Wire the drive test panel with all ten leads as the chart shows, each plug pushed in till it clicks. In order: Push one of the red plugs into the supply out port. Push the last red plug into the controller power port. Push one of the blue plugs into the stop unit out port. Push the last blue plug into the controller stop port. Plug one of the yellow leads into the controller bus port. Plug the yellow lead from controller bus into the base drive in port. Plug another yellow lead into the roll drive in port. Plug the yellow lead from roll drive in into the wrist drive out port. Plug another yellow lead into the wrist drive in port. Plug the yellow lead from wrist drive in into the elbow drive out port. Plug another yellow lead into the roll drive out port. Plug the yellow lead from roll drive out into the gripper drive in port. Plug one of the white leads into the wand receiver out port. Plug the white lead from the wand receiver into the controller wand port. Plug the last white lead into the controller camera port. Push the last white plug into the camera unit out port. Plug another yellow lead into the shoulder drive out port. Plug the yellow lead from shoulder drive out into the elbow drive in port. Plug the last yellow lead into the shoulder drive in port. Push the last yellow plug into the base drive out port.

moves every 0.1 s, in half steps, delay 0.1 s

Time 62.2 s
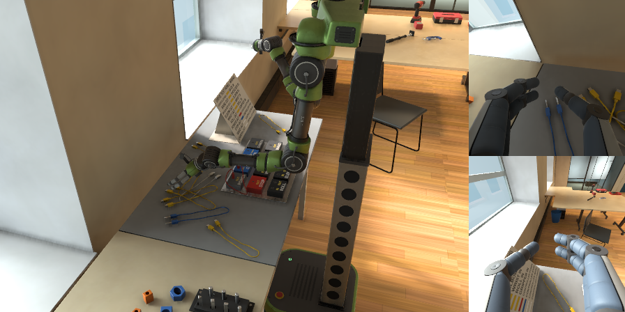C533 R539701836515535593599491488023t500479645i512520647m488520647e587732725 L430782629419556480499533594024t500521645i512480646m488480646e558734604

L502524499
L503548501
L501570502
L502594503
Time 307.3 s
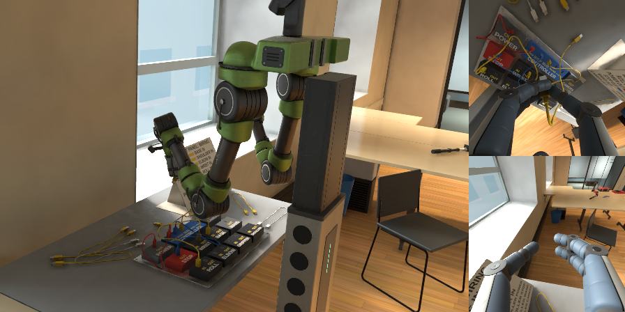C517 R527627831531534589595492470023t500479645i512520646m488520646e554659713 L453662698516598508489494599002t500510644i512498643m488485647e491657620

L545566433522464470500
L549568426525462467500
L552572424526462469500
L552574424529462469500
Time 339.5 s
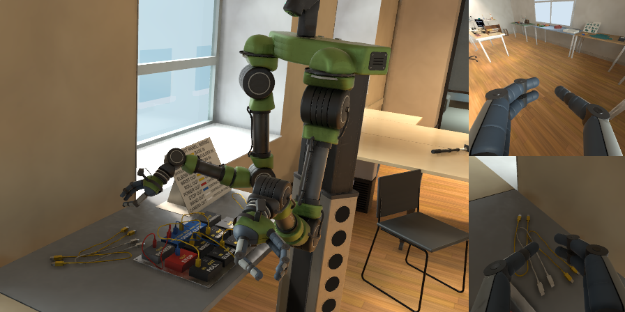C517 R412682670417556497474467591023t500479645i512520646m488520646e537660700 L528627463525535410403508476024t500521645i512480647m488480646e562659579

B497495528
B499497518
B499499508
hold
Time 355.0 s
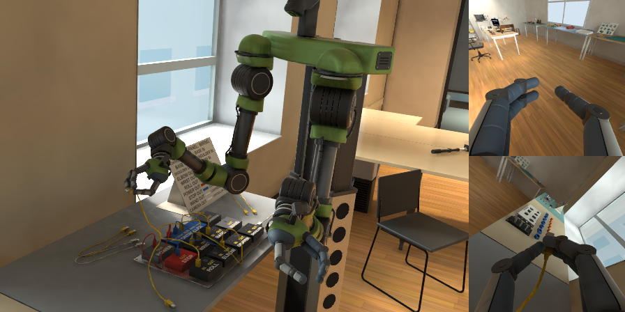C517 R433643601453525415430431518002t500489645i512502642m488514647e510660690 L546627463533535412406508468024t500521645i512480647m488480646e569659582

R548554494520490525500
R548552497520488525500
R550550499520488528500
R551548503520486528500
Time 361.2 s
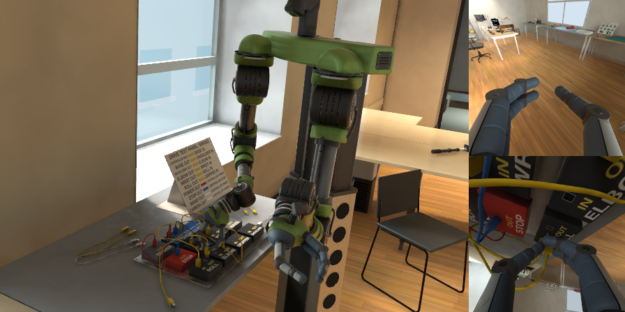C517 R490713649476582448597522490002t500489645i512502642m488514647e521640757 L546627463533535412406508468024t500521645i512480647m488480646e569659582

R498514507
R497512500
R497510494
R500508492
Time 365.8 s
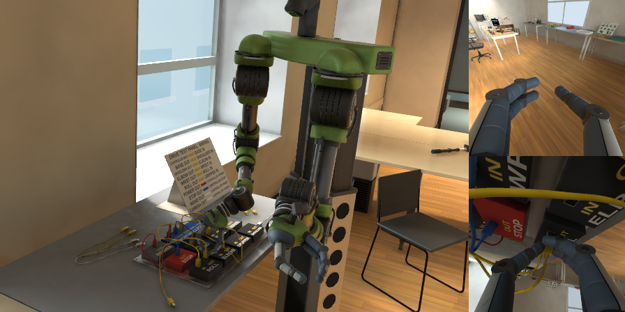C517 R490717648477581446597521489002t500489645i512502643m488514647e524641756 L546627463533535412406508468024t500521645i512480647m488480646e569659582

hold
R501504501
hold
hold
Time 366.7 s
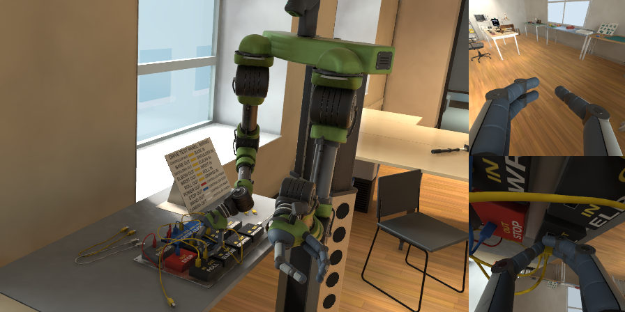C517 R490718648477581446597521489002t500489645i512501643m488514647e524641755 L546627463533535412406508468024t500521645i512480647m488480646e569659582

R499526501500492500500t500518491i500494497m500477489
R500522503t500520490i500493496m500475488
R501522501t500522489i500493496m500473487
R501518501t500521489m500473486
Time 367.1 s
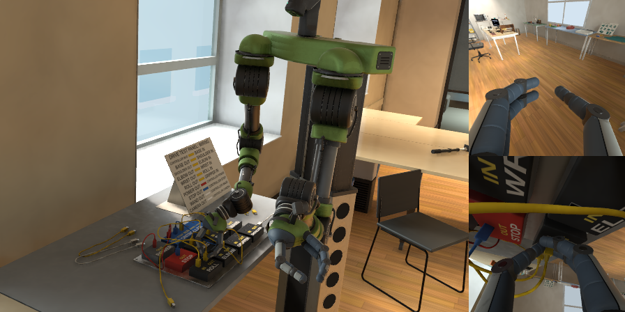C517 R489720649478580445597521492000t500490644i512498641m488514646e528641755 L546627464533535412406508468024t500521645i512480647m488480646e569659582

hold
R500514500
hold
hold
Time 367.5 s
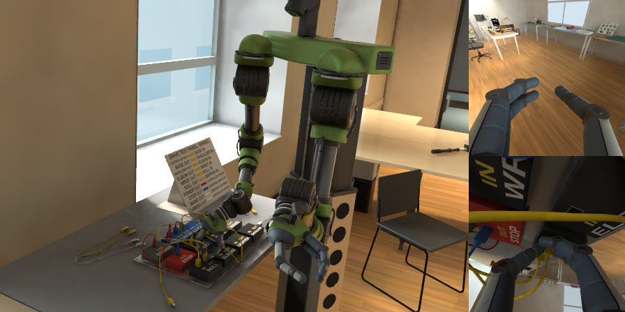C517 R489720649479580444597521493000t500490644i512497640m488514646e529641755 L546627464533535412406508468024t500521645i512480647m488480646e569659582

R500514500t500523487m500476490
hold
hold
hold
R500508500t500514493i500497498m500485494
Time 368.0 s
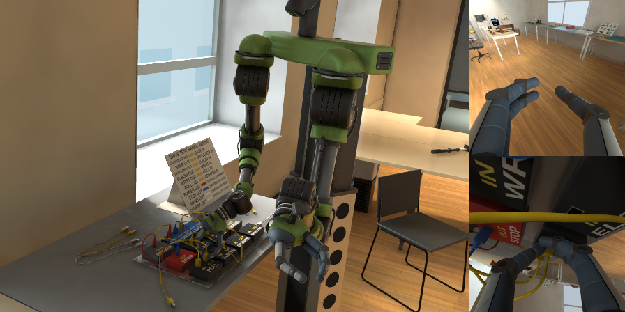C517 R489720649479580444598521493000t500491643i512497640m488514646e529641755 L546627464533535412406508468024t500521645i512480647m488480646e569659582

R500502500t500502499i500499500m500497499
R499500501t500499500i500501500m500501500
hold
R503494503t500499500i500502500m500501500 L497498500499502496500
R508488509t500497500i500504500m500502500 L495500497498504489500
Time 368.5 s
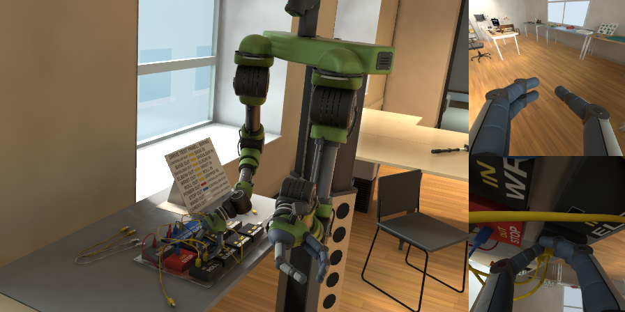C517 R489721649479581445598521493001t500489643i512498641m488517647e530641755 L546627463533535412406508468024t500521645i512480647m488480646e569659581

R513476518t500492501i500514503m500505500 L486500494496508477500
R517466528t500490501i500517504 L479502492495512467500
R518448532t500493502i500516505m500502500 L471502488493516456500
R515430532t500497501i500510503 L464504487493520447500
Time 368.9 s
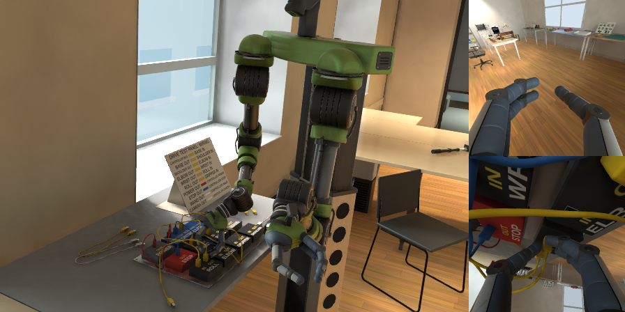C517 R491718651479581445598521493015t500482644i512509643m488520647e526639758 L544627462533530411406517471024t500521645i512480647m488480646e569659581

R511410525i500506502m500499500 L455504486492524443500
R508398515497504497500 L450506486492526440500
R504398499492508494500 L447506488491526439500
R499406484485516489500 L444508488491528439500
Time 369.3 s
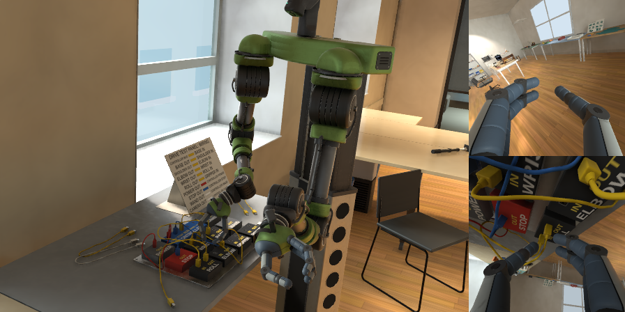C517 R492705655479581445598521493024t500479645i512519646m488520647e517633765 L537627460529517406412543480024t500521645i512480647m488480646e567658581

R490426471475526484500 L441510491491528441500
R482444459466534480500 L437512492491530441500
R474460450459542478500i500501500 L432516496491530441500
R467468449455544476500 L429518499491532441500
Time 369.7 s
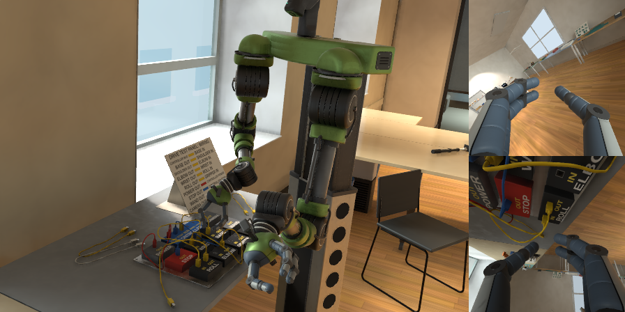C517 R491692651478576439597512480024t500479645i512519646m488520647e521632765 L528628458518503402428569489024t500521645i512480647m488480646e565658580

R459470448452548476500 L428522503492532443500
R453470451452548476500 L426524504492534443500
R446468454450548477500 L424528508493534442500
R443466460450548477500 L424528511492536443500
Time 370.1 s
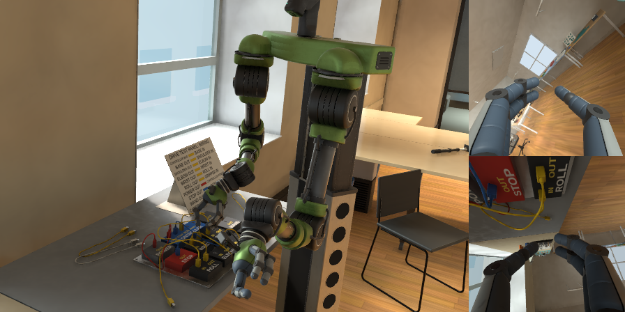C517 R485687643470562428589491456024t500479645i512520646m488520647e531637759 L516632458501496400452588496024t500521645i512480647m488480646e564658580

R437464465449548479500 L424532514492536443500
R432462469449548482500 L424536517492538443500
R428460476449548482500 L424540520492538443500
R425458482450548483500 L422544524492538443500
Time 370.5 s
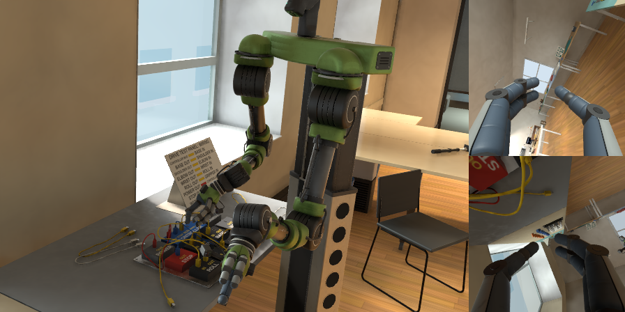C517 R475681636457546422573467440024t500479645i512520646m488520647e538642751 L503636460480494402481598498024t500521645i512480647m488480646e562657580

R420456488448548484500 L425548527492538443500
R418456495448548487500 L426550531493540444500
R416456502448548487500 L429554534493540444500
R414456509448548487500 L431556537493542444500
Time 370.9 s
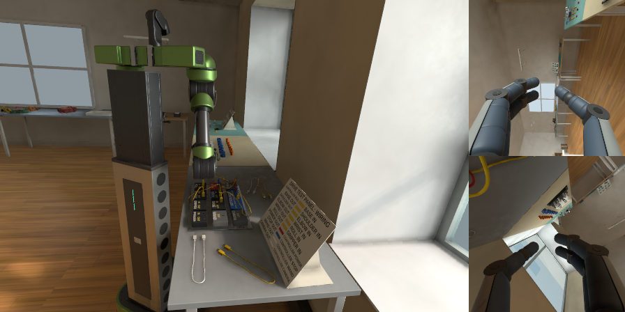C519 R473629630505529596420443521024t500479645i512520646m488520647e470601495 L352598752481500598487599498024t500521645i512480647m488480646e362611617

R579454540537546540500 L577558504473542549500
R584456535537546540500 L574562500473542547500
R588456529538546538500 L576564496473542547500
R591456522538546536500 L574566492471544547500
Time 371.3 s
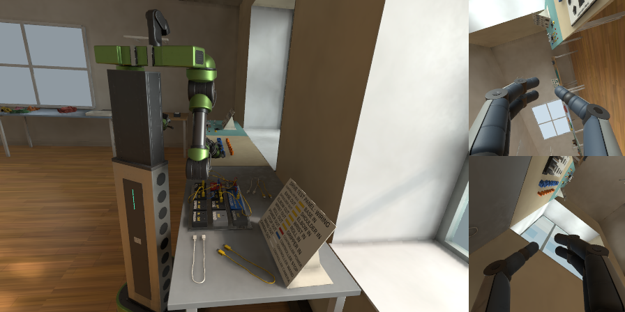C519 R486621637525514596442423526024t500479645i512520646m488520647e463605502 L364608754502512599460591490024t500521645i512480647m488480646e364611618

R595456518538546536500 L571566488471544547500
R598456511538546536500 L569570484471546547500
R599456505540546536500 L564570479473546547500
R601456501542546534500 L562572475473546545500
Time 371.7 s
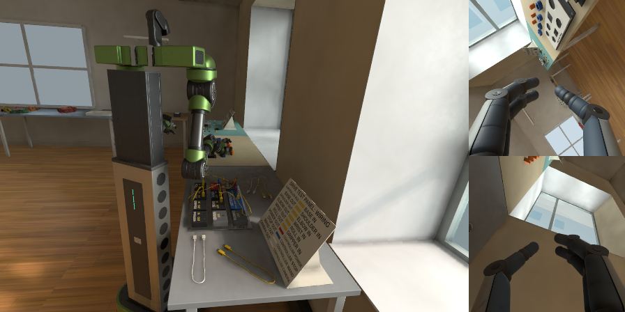C519 R501614640547502588465409520024t500479645i512520646m488520647e458609510 L376619753519530594436576489024t500521645i512480647m488480646e366610619

R602458495542546534500 L557570470473546545500
R604460491542546534500 L555572466471546545500
R603462485542544532500 L550570462471546545500
R602464479544544531500 L546570459471546545500
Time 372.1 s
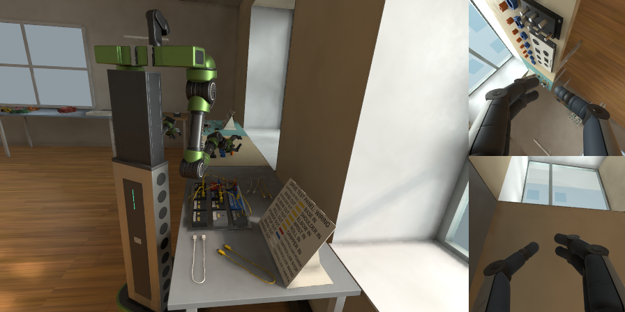C519 R517608640567494574486401505024t500479645i512520646m488520647e455611518 L386631748532549581417556498024t500521645i512480647m488480646e367610620

R602464475543544529500 L541568455471548543500
R601464469545544529500 L537568452471548543500
R601466465545542529500 L533566448471548543500
R600468461545542527500 L526564447471548543500
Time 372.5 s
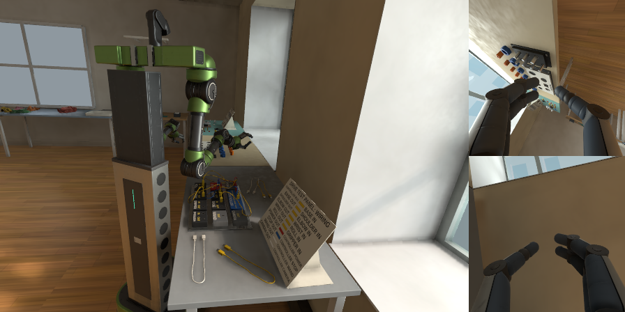C519 R534602637584492554501401483024t500479645i512520646m488520647e455614527 L393643742536569563407535514024t500521645i512480647m488480646e369610621

R598468457545540527500 L522560445468548542500
R592470456543538523500 L516554448470546539500
R567478467532528519500 L512538460479534528500
R536488478519516510500 L506520477488520517500
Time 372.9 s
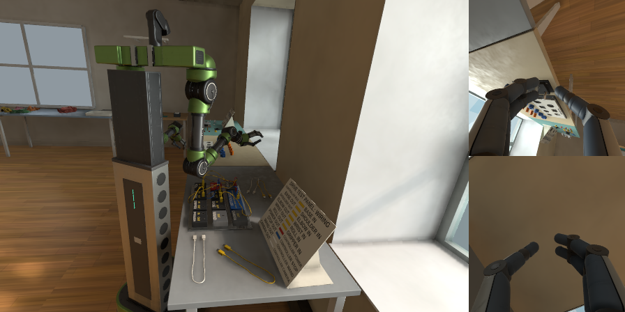C519 R550597630594494532509410458024t500479645i512520646m488520647e457615535 L397653733531586541407518533024t500521645i512480647m488480646e371609622

R513494489
hold
hold
hold
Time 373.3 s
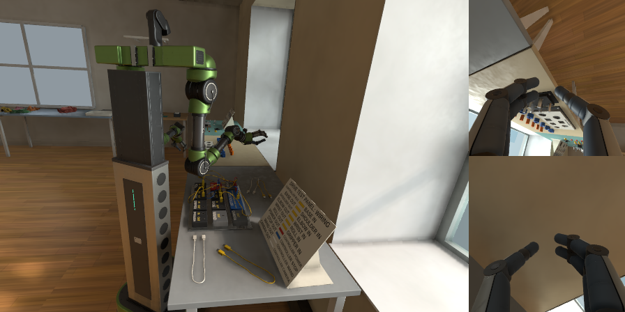C519 R555596627597496525510414450024t500479645i512520646m488520647e458615538 L398656730528590533410513541024t500521645i512480647m488480646e372609622

R528490483515512506500 L502514482491516511500
R555482468530524515500 L504528463481530524500
R577474451540532520500 L504540449474544535500
R584474444547536521500 L502542445470548539500
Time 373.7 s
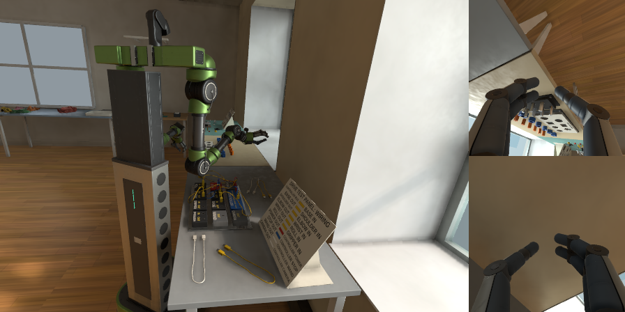C519 R558595626598498520509417445024t500479645i512520646m488520647e459615539 L398658728525592529412510546024t500521645i512480647m488480646e372609622

R586474440549536521500 L498538444468550542500
R584472437549536521500 L492534445466550542500
R579470435549536521500 L490528445466550542500
R575470433550534519500 L486526447466548540500
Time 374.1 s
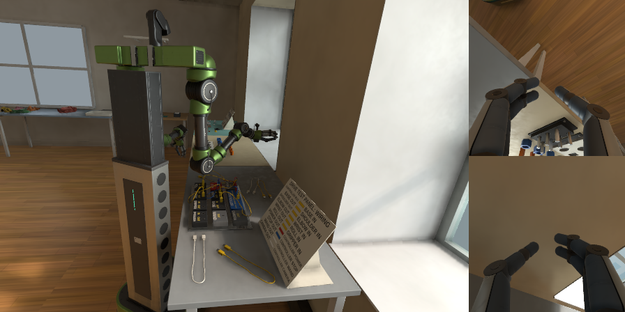C519 R571591617600506502506435425024t500479645i512520646m488520647e464615546 L397664719509599508425502567024t500521645i512480647m488480646e374608622

R573470432550534517500 L484520449466548540500
R571470430550532517500 L483516452466548540500
R569470430550532515500 L481510454466550540500
R565470431550530515500 L481506458466550540500
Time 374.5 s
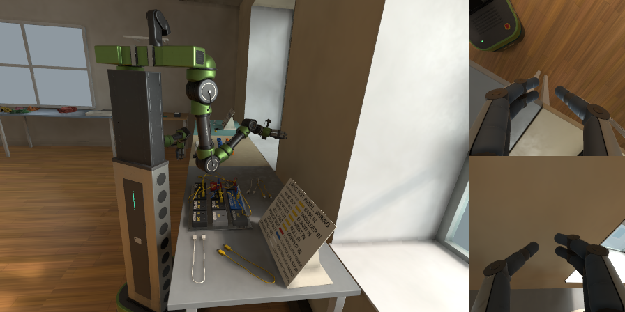C519 R583587606597518487496457410024t500479645i512520646m488520647e471615551 L395668711486599490445501584024t500521645i512480647m488480646e376608623

R559470435546528513500 L478502462466550540500
R550472440541524510500 L478498466464548540500
R537476454533518506500 L478496468464548540500
R524484465523514506500 L479492472464548538500
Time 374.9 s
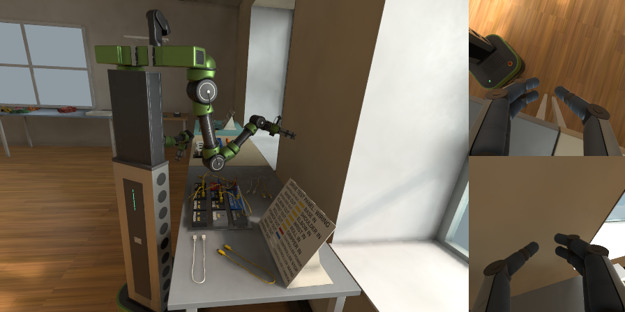C519 R593583596593530478483481403024t500479645i512520646m488520647e479613554 L391669705461590479469508595024t500521645i512480647m488480646e379608623

R514488480514508502500 L481490476466544536500
L484488482471538531500
L489490487477530525500
L491492493484522518500
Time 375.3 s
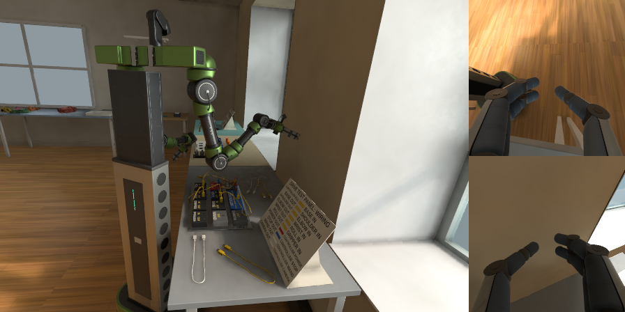C519 R597581591591535476478491403024t500479645i512520646m488520647e482613555 L388667701439575476489522597024t500521645i512480647m488480646e381607623

L493494495
L496496496494506505500
hold
hold
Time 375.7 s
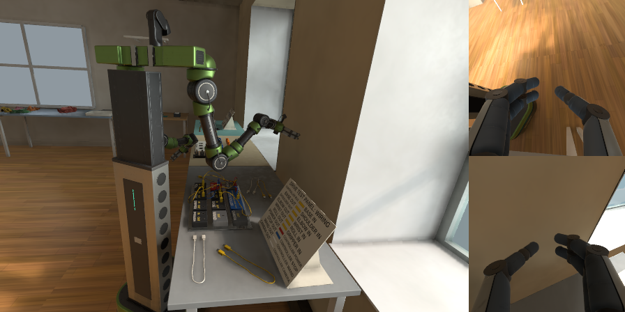C519 R597581591591535476478491403024t500479645i512520646m488520647e482613555 L387666700431568477497529596024t500521645i512480647m488480646e382607623

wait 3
R496498498
L496500500
hold
R496498498
hold
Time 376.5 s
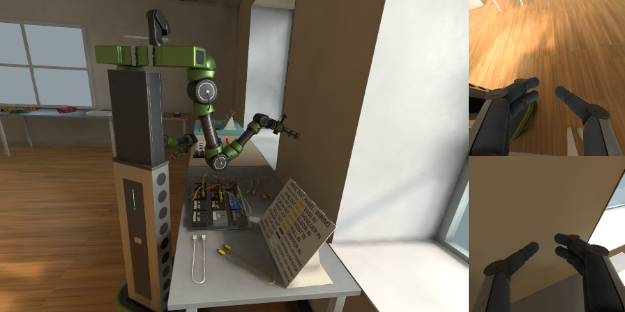C519 R597581592591535476478491403024t500479645i512520646m488520647e482613555 L386666700431568477497529596024t500521645i512480647m488480646e382607623

hold
B499501498
B496503490
B492506477
B488510464
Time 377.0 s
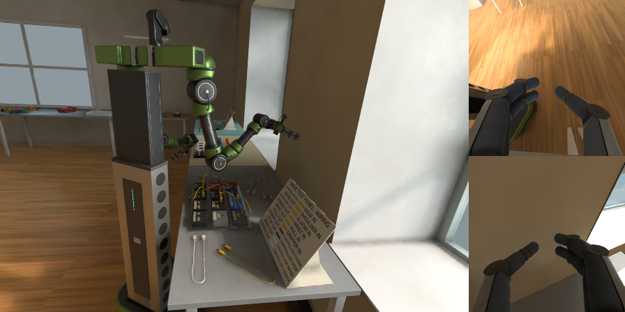C519 R597581588590535474476491403024t500479645i512520646m488520647e481613554 L388666700430568478498530596024t500521645i512480647m488480646e382607623

B484514454
B480517444
B477519435
B475522428
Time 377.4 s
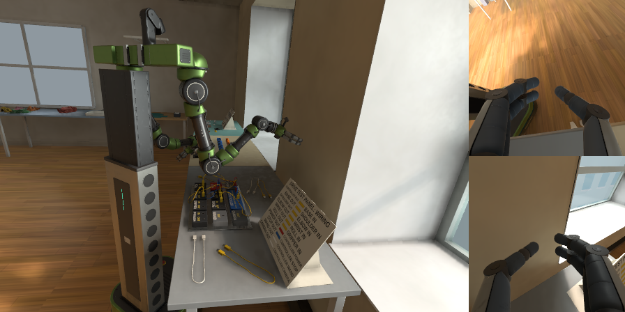C519 R592581556586535462463491408024t500479645i512520646m488520647e474613540 L401666697428568488512529595024t500521645i512480647m488480646e384607621

B474524423
B473525419
B473525418
R496496500 B473524419
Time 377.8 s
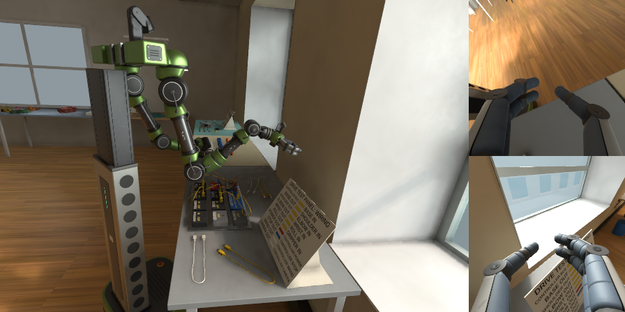C519 R575581509575535444443491418024t500479645i512520646m488520647e457613520 L421666688427568504533529590024t500521645i512480647m488480646e387607619

B473523422
B475522426
B477520433
L498500500 B480518441
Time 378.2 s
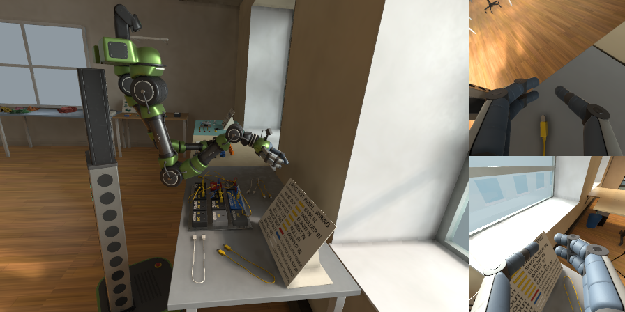C519 R548581466561535429427491433024t500479645i512520646m488520647e436613503 L437666675430568520552529580024t500521645i512480647m488480646e390607615

B483514451
B487511462
B491507474
B495504486
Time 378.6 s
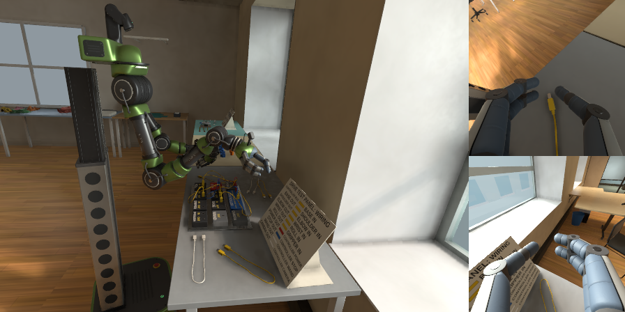C519 R528581445551534421418491443024t500479645i512520646m488520647e420613495 L446666666433568529562529573024t500521645i512480647m488480646e391607613

hold
hold
hold
hold
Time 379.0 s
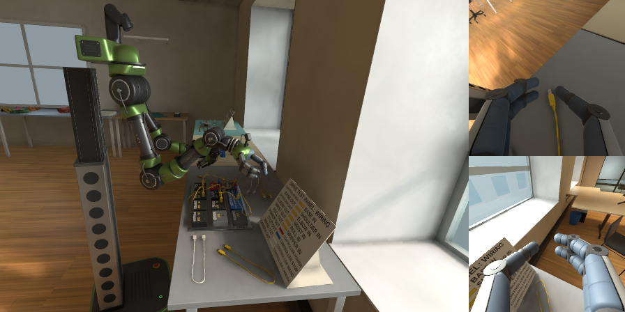C519 R526581442550535421418491444024t500479645i512520646m488520647e417613494 L447666665433568530563529572024t500521645i512480647m488480646e391607612

hold
L502502496
L509508491500502500500
L517516486500504500500
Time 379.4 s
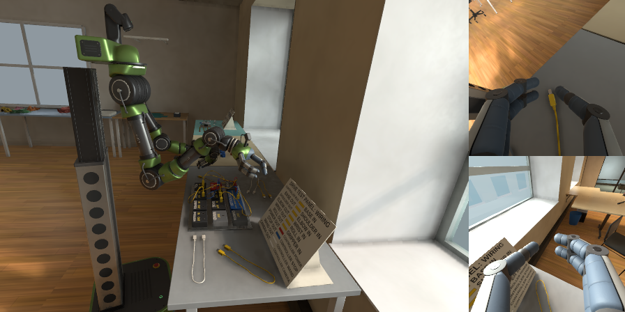C519 R526581442550534421417491444024t500479645i512520646m488520647e417613494 L447666665433568530563529572024t500521645i512480647m488480646e391607612

L518524484500506500500
L515526486
L509526489
L503518494500502498500
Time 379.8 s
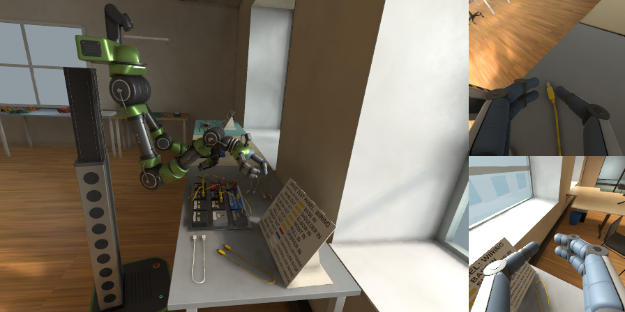C519 R526581442550535421417491444024t500479645i512520646m488520647e417613494 L450670663434568532565530570024t500521645i512480647m488480646e394606612

L502510498
hold
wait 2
L494508503500498500500
L490518505500496498500
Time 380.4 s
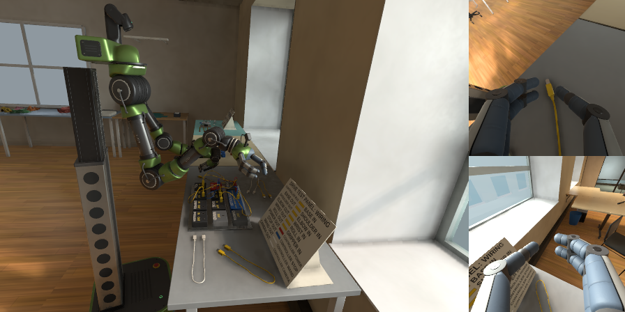C519 R526581442550535421417491444024t500479645i512520646m488520647e417613494 L451672662435568533565529570024t500521645i512480647m488480646e395605612

L485534506500494498500
L483544508500492498500
L487550506
L489546505500496498500t500497500i500503500m500502500
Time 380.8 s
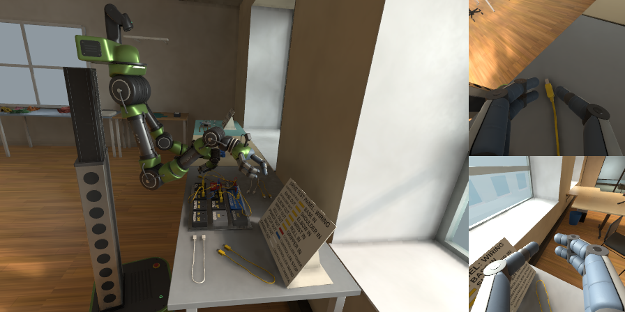C519 R526581442550535421417491444024t500479645i512520646m488520647e417613494 L449676663434569531564529572024t500521645i512480647m488480646e395605613

L494538503t500496499i500504499
L496526500t500497500i500504500m500502500
L498516500t500498500i500502500
L496510500t500493498i500505499m500505499
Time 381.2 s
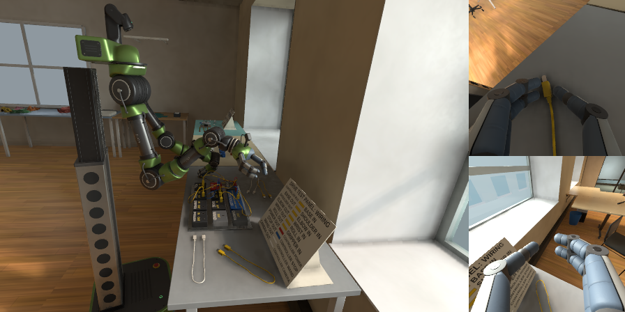C519 R526581442550535421417491444024t500479645i512520646m488520647e417613494 L448683663434569530562528573019t500518645i512483646m488482646e398603614

Lt500499500i500501500m500501500
Lt500494498i500505498m500505499
Lt500502502i500499501m500501501
Lt500498500i500502500m500502500
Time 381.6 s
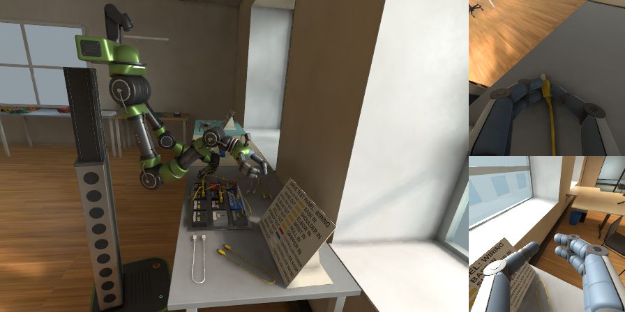C519 R526581442550535421417491444024t500479645i512520646m488520647e417613494 L448684663434569530563528573012t500514644i512486646m488485646e398603614

Lt500500501i500501501m500501501
Lt500496500i500504500m500504500
Li500504500m500504500
Lt500498500i500505500m500502500
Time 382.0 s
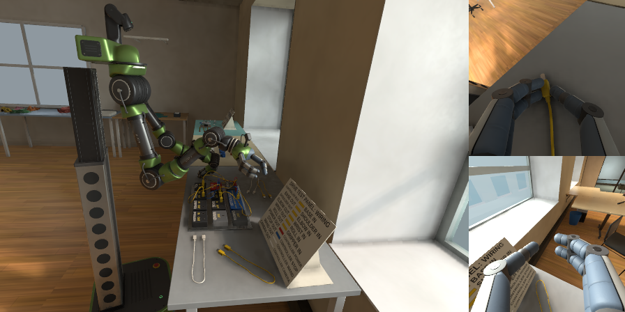C519 R526581442550535421417491444024t500479645i512520646m488520647e417613494 L448684663434569530563528573009t500513645i512488647m488487647e398603614

Lt500501500i500505500m500500499
Li500505500
Lt500497499i500501499m500503499
Lt500491497i500504498m500507498
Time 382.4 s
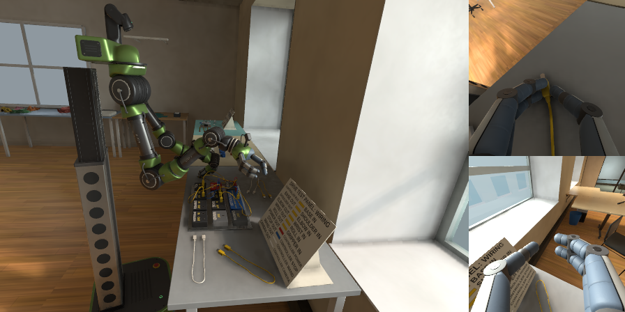C519 R526581442550535421417491444024t500479645i512520646m488520647e417613494 L448684663434569530563528573006t500513646i512493647m488487646e398603614

Lt500488495i500506496m500509497
Lt500490496m500510497
Li500504498
Li500502500m500511496
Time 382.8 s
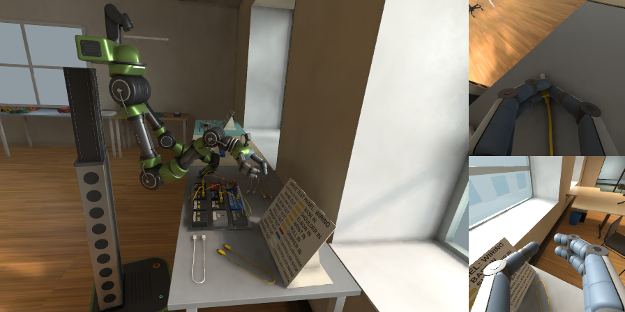C519 R526581442550535421417491444024t500479645i512520646m488520647e417613494 L448684663434569530563528573001t500510644i512496644m488487647e398603614

hold
Li500500501m500512495
hold
hold
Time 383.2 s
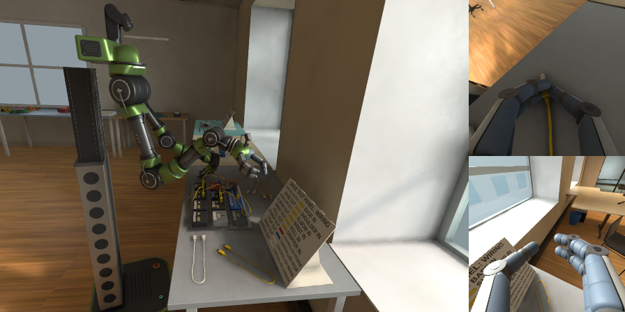C519 R526581442550535421417491444024t500479645i512520646m488520647e417613494 L448684663434569530563528573001t500510645i512497644m488487647e398603614

L498492500t500487493i500504498m500516493
L498482500t500483491i500506497m500519491
L498464500i500507497
L498444498i500508496
